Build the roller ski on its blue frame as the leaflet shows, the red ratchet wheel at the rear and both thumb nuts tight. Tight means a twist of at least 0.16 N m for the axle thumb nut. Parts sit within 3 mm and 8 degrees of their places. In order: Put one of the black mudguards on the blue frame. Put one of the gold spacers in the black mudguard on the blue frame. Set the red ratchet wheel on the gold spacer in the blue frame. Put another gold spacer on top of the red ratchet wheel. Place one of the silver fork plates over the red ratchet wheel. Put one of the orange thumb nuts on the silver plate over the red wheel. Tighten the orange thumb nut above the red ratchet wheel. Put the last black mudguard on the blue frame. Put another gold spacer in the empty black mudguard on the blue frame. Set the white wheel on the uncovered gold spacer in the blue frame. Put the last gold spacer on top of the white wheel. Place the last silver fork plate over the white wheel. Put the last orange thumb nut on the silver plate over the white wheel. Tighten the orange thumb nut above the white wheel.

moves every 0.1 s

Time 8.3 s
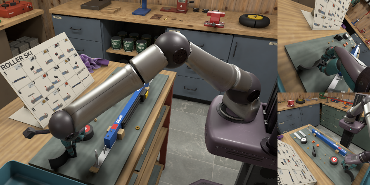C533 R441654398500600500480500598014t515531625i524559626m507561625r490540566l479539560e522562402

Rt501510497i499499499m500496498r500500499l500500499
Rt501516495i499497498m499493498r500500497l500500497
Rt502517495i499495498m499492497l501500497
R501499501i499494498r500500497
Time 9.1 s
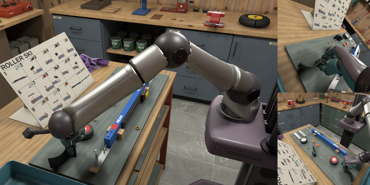C533 R441654397500600500480500598011t516534624i524560625m506560625r490540560l479540555e522562402

R506483501500496500500
R510477502500491500500i499494498r500501497l500500498
R515474502499485500500
R520473503499480500500
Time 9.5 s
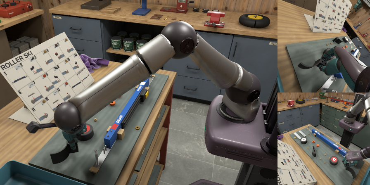C533 R444647398500600500469500595011t516534624i524560625m506560625r490541557l479540552e526555403

R523474504500477500500r500501499l500501499
R525476504500476500500e531463519
R525477504500475500500
R525477504500475500500t500514496r499501499l500501499
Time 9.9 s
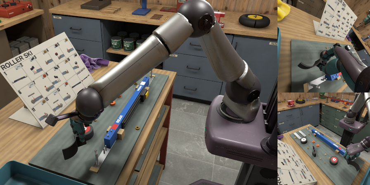C533 R452639399500600500445500583011t516534624i524560625m506560625r490542556l478541551e537543409

R525477504500475500500
R525476504500475500500
R525477504500475500500
R525476505500476500500
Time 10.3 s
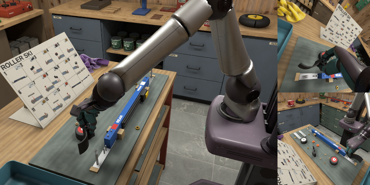C533 R459632400500600500423500564011t515534625i524560625m506560625r490542556l478542551e549533416

R525477504500476500500
R524478504500476500500
R522485503500478500500
R519495503499481500500
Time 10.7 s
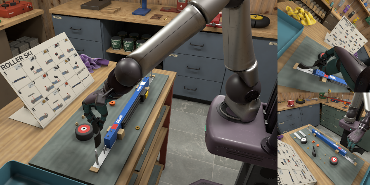C533 R467626401500600500409500542011t515534625i524560625m506560625r490542556l478542551e561527422

R514512502499487500500
R509527502499492500500
R505535501
R502535500
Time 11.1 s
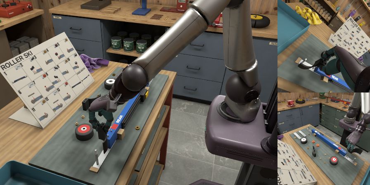C533 R469634401500600500405500532011t515534625i524560625m506560625r490542556l478542551e561526423

R501526501
R502516501
R502507501
hold
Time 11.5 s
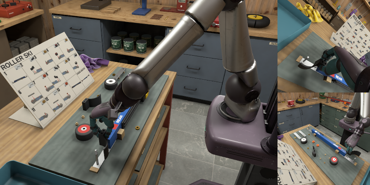C533 R470640401500600499405500532011t515534625i524560625m506560625r490542556l478542551e557528421

hold
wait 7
R501502501
R501505501500499500500
R502511501500498501500
